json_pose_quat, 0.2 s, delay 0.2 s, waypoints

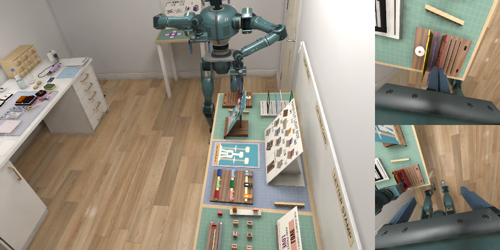R 407 -88 407, 0 0 -100, 0 -100 0, 110. L 405 158 147, 5 0 -100, 0 -100 0, 2. Base. Camera 2141 245 1283, -73 -22 -65, -17 98 -13
{"right": {"position": [0.407, -0.088, 0.407], "rotation": [0.000, -1.000, 0.000, 0.000], "gripper": 0.110}, "left": {"position": [0.405, 0.158, 0.147], "rotation": [0.000, -1.000, 0.002, -0.026], "gripper": 0.002}, "base": [0.000, 0.000, 0.000]}

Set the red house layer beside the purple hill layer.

{"left": {"position": [0.401, 0.157, 0.139], "rotation": [0.001, -1.000, 0.002, -0.027], "gripper": 0.003}}
